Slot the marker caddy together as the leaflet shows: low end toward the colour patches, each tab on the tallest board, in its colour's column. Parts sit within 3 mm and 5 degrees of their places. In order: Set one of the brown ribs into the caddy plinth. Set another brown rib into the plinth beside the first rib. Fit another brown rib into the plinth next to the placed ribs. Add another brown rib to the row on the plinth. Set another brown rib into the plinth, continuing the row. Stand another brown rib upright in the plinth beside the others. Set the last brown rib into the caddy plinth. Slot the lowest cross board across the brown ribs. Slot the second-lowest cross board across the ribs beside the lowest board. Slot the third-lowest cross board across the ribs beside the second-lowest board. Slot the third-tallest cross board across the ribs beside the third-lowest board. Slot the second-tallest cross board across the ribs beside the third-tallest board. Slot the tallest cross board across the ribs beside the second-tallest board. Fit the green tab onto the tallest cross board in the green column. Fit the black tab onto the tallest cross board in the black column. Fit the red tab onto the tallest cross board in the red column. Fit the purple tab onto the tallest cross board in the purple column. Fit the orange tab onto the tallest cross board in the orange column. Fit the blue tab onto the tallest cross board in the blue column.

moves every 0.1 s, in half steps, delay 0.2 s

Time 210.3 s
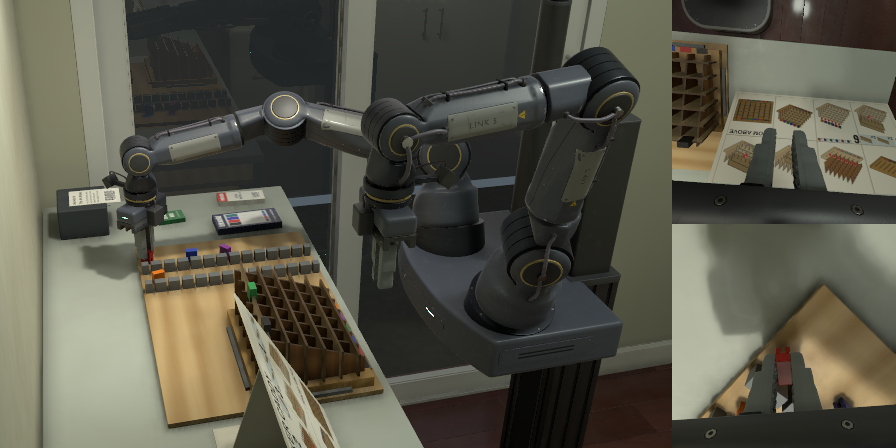C528 R407738652501600500545499589012e481665674 L523664511500600500528500404014e597598538

R551380433501516498500e525422497
R570376410501522498500e529416490
R581384396498526499500
R585406391498528499500
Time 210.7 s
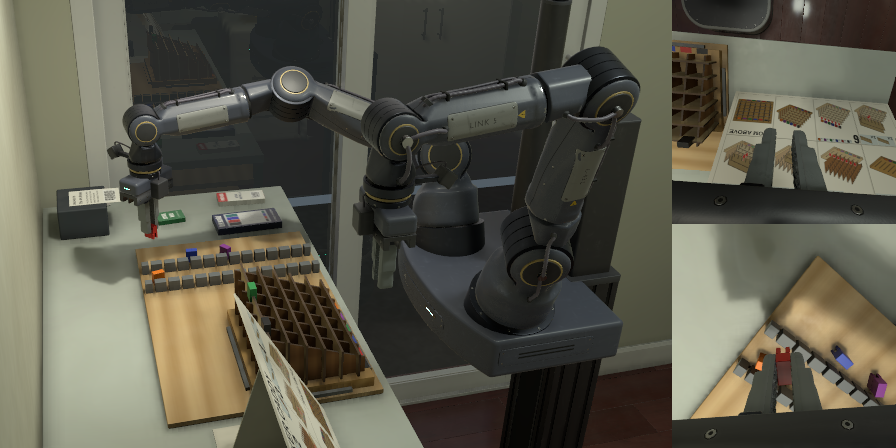C528 R413717644500600500552500586012e485650675 L523664511500600500528500404014e597598538

R586430389498528499500
R584462388500528497500
R583484390500528497500
R582498391500528500500
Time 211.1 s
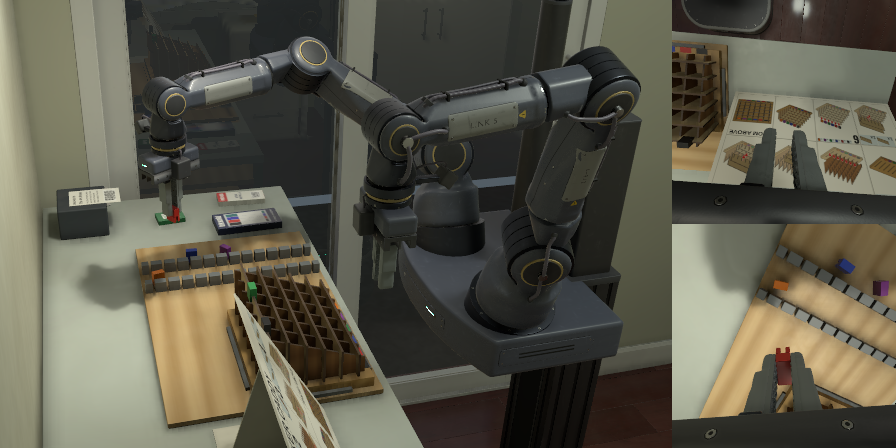C528 R430697622500600500567500574012e492635670 L523664511500600500528500404014e597598538

R583498393500528500500e509488451
R586498389500528500500
R583500393498528499500
R585506391498528499500
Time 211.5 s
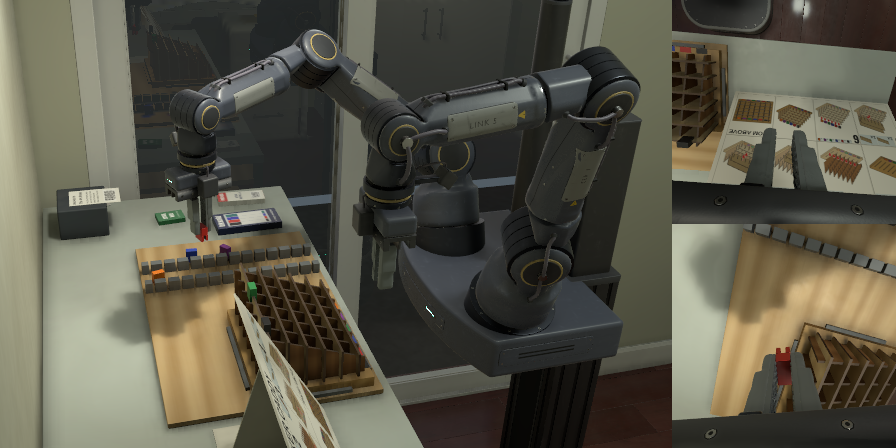C528 R448695598500600500581500559012e495629660 L523664511500600500528500404014e597598538

R583514392500528500500
R577536398500526500500
R568554408499522502500
R549552439497516500500
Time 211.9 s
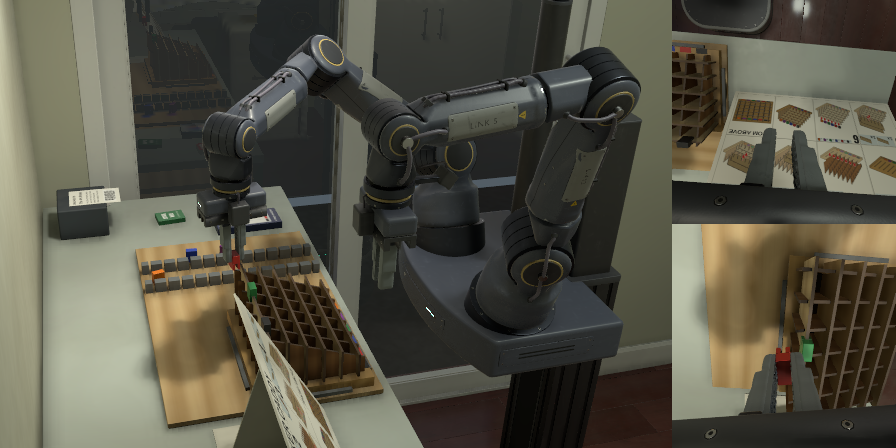C528 R467697572500600500592499539012e498629641 L523664511500600500528500404014e597598538

R533538462498510499500
R514520486500506500500
R505506497
hold
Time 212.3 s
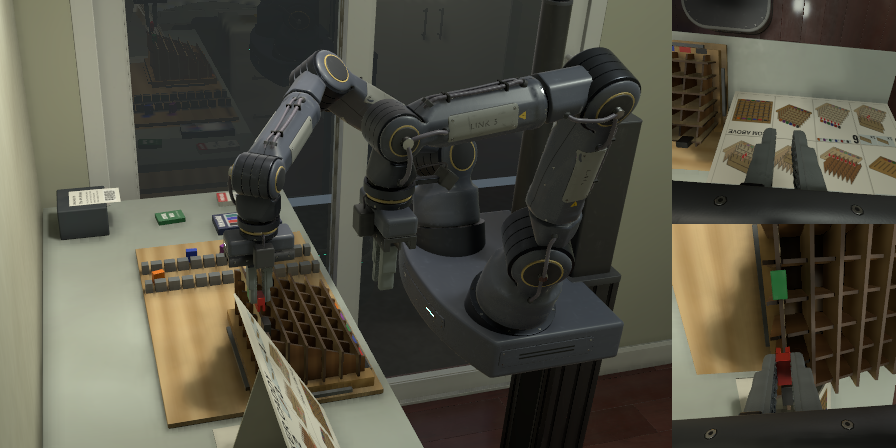C528 R476707560501600500596499529012e499632633 L523664511500600500528500404014e597598538

hold
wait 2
R499498504
hold
hold
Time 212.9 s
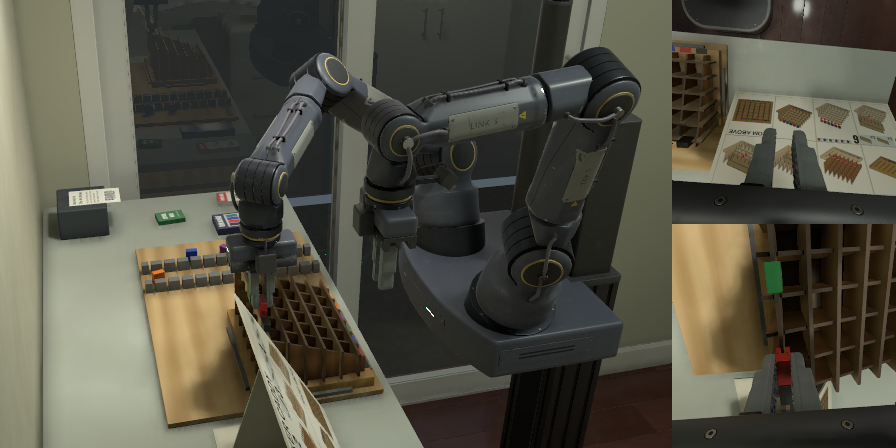C528 R476707560500600500596500528012e499632633 L523664511500600500528500404014e597598538

hold
R500500503
R500504503
R500506503
R503508502e493510499
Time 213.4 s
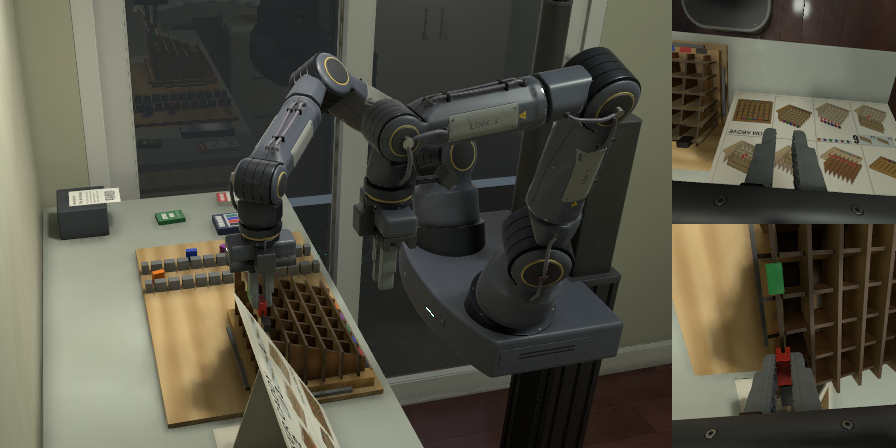C528 R476708560500600500596500528012e499632633 L523664511500600500528500404014e597598538

R503508502
R500510503
R500510503
R502510504
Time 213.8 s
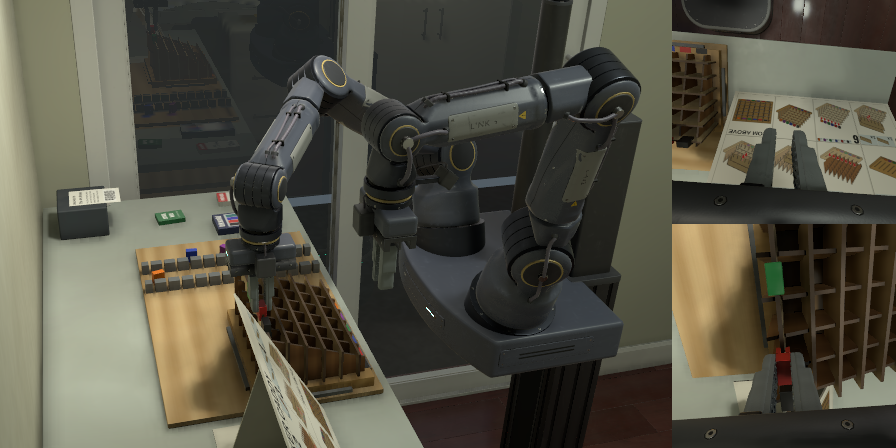C528 R476710560500600500596500529012e498634633 L523664511500600500528500404014e597598538

R502508504
R502508501
R502506501500500500510
hold
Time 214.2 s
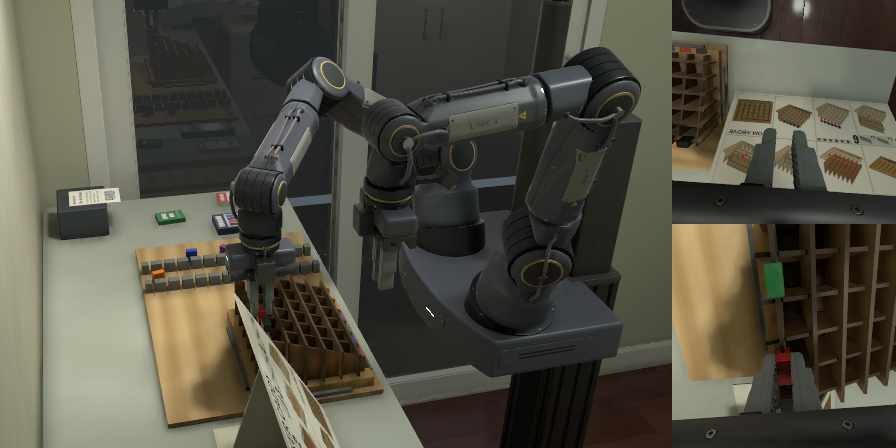C528 R476712560500600500596500528012e498634633 L523664511500600500528500404014e597598538

hold
hold
hold
hold
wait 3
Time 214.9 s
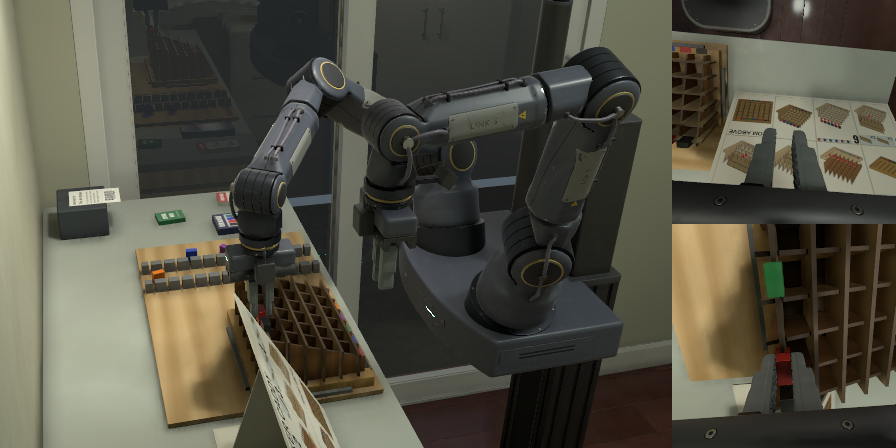C528 R476712560500600500596500528020e498635633 L523664511500600500528500404014e597598538

hold
R500484503
R500470503
R502460504
R501460508500500500497
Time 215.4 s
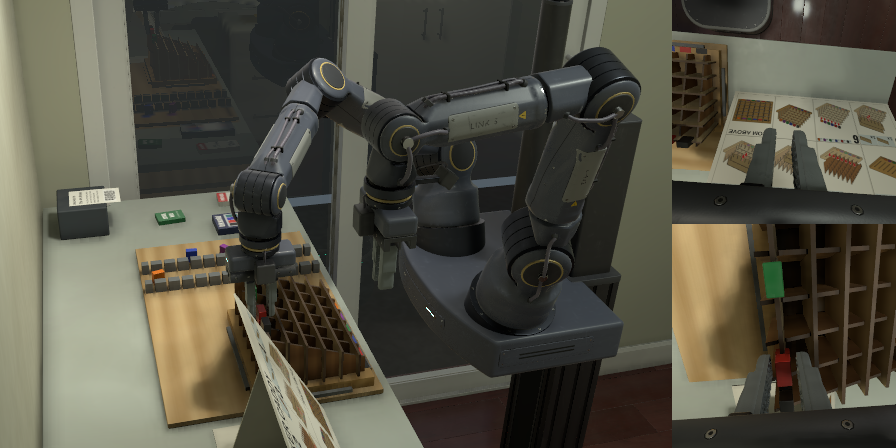C528 R476712560500600500596500528022e498634633 L523664511500600500528500404014e597598538

R496472525500496500500
R488488550500492500500
R478496585500486500500
R473498611500480500500
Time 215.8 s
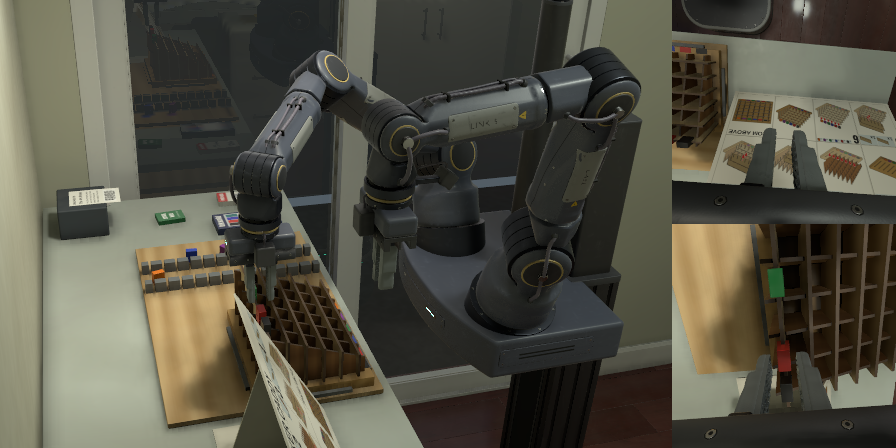C528 R475705563500600500595500530019e499630638 L523664511500600500528500404014e597598538

R470498624498478499500e494480607
R468500630500478500500e499484610
R465500636500476500500
R466498632500476500500
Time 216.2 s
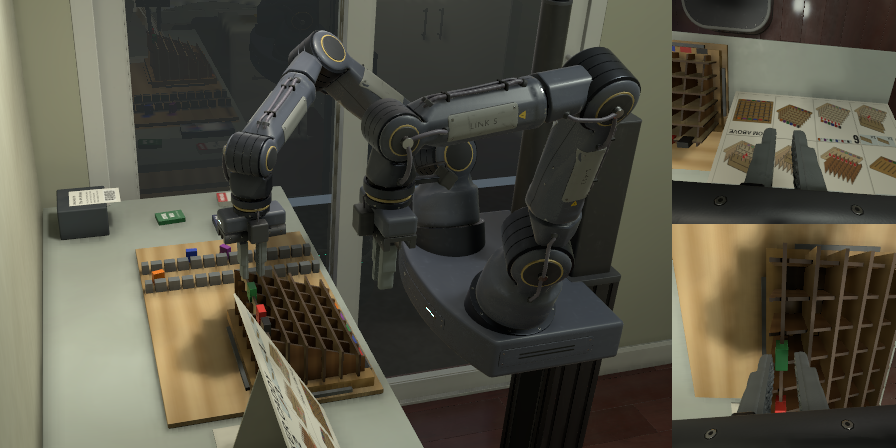C528 R469704586500600500590500543019e498625659 L523664511500600500528500404014e597598538

R465498633500476500500
R468502630500478500500
R467514635500476500500
R466532632500476500500
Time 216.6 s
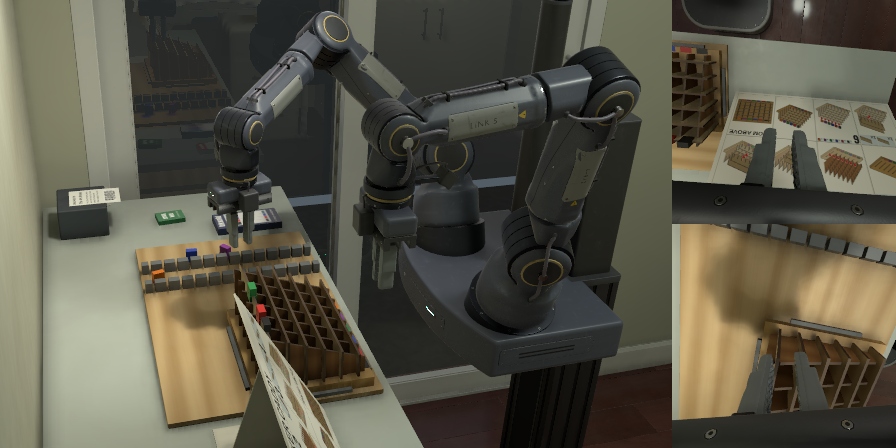C528 R462704610500600500582500557019e501623675 L523664511500600500528500404014e597598538

R468562630502478501500e506526569
R467588627502478501500
R469602622500478500500
R472596608500480500500
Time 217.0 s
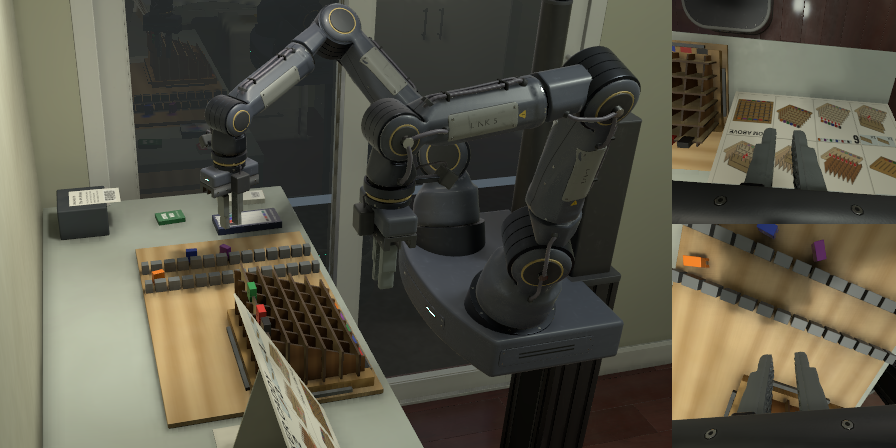C528 R455712638500600500572500570019e506624691 L523664511500600500528500404014e597598538

R481574582502486501500
R490542548502492501500
R497518520
R499504507
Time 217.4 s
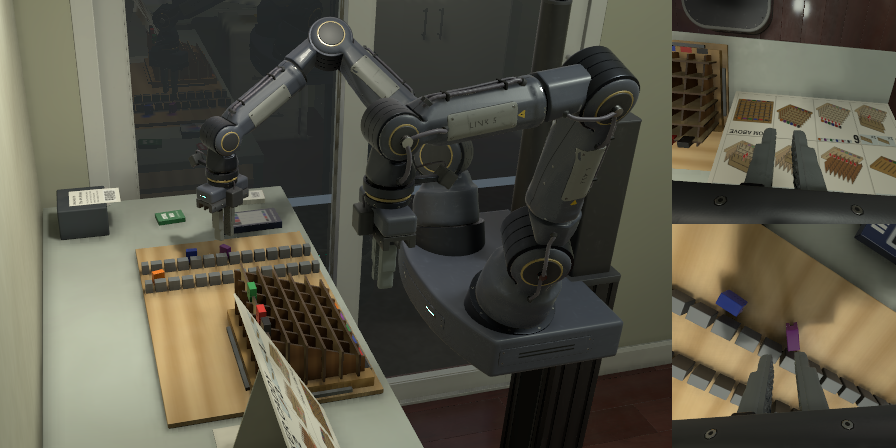C528 R448732662500600500561500579019e503635702 L523664511500600500528500404014e597598538

hold
hold
hold
R503498500500498500500
R503506500500500500500
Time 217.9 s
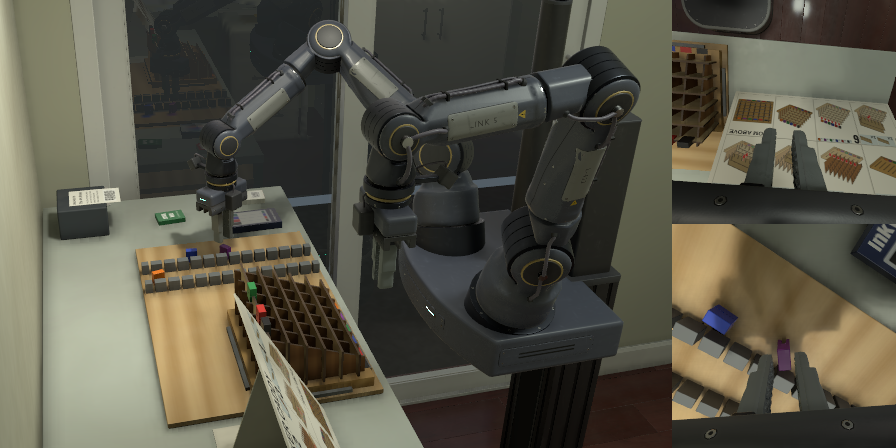C528 R448734664500600500560500580019e503635703 L523664511500600500528500404014e597598538

R503520500500502500500
R503532500
R501532498500502500500
R501524498
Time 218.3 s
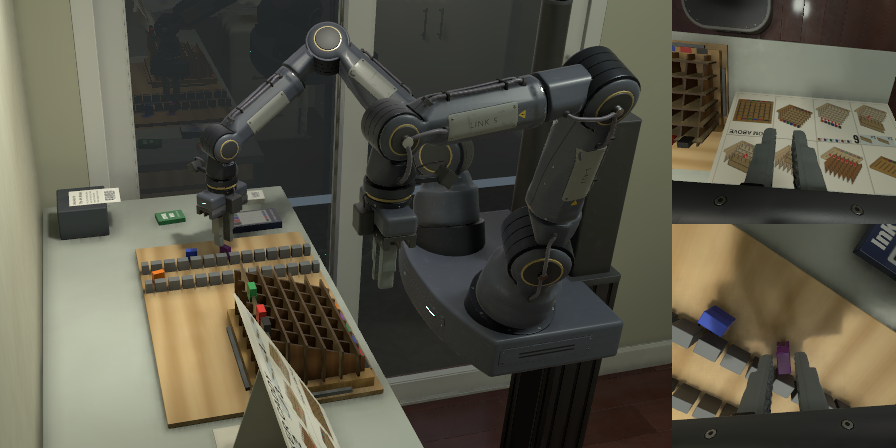C528 R448738664500600500561500580019e502637702 L523664511500600500528500404014e597598538

R503512500
hold
hold
R502496501500500500481
